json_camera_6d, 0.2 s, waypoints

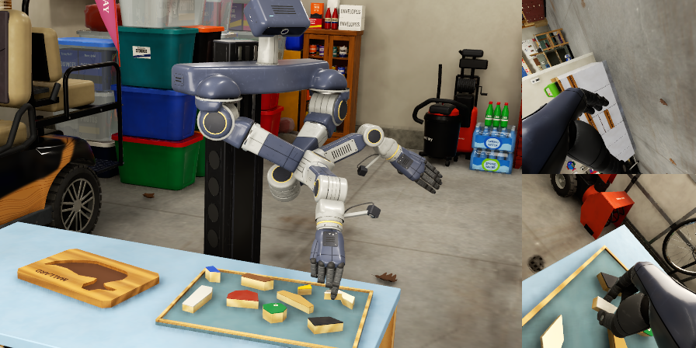R 163 267 1539, -4 97 25, -7 25 -97, 3, tips 15 33 124, 16 58 125, 6 44 65, -10 41 57, -22 41 52. L 499 19 2136, 52 33 78, -62 -48 62, 96, tips 15 12 123, 21 -106 124, 4 -106 125, -13 -107 122, -28 -104 102. Base. Camera 706, 3 -97 -25
{"right": {"position": [0.163, 0.267, 1.539], "rotation": [0.997, 0.053, -0.062, -0.073, 0.247, -0.966], "gripper": 0.003, "thumb": [0.015, 0.033, 0.124], "index": [0.016, 0.058, 0.125], "middle": [0.006, 0.044, 0.065], "ring": [-0.010, 0.041, 0.057], "little": [-0.022, 0.041, 0.052]}, "left": {"position": [0.499, 0.019, 2.136], "rotation": [-0.587, 0.808, 0.047, -0.618, -0.484, 0.620], "gripper": 0.096, "thumb": [0.015, 0.012, 0.123], "index": [0.021, -0.106, 0.124], "middle": [0.004, -0.106, 0.125], "ring": [-0.013, -0.107, 0.122], "little": [-0.028, -0.104, 0.102]}, "base": [0.000, 0.000, 0.000]}

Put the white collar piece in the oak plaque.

{"right": {"position": [0.116, 0.254, 1.548], "rotation": [0.929, 0.126, -0.349, -0.369, 0.221, -0.903], "gripper": 0.001, "thumb": [0.017, 0.045, 0.120], "index": [0.018, 0.046, 0.121], "middle": [0.006, 0.045, 0.063], "ring": [-0.011, 0.042, 0.056], "little": [-0.021, 0.041, 0.051]}, "left": {"position": [0.499, 0.019, 2.136], "rotation": [-0.586, 0.809, 0.047, -0.618, -0.484, 0.620], "gripper": 0.096, "thumb": [0.015, 0.012, 0.123], "index": [0.021, -0.106, 0.124], "middle": [0.004, -0.106, 0.125], "ring": [-0.013, -0.107, 0.122], "little": [-0.028, -0.104, 0.102]}, "base": [0.000, 0.000, 0.000]}
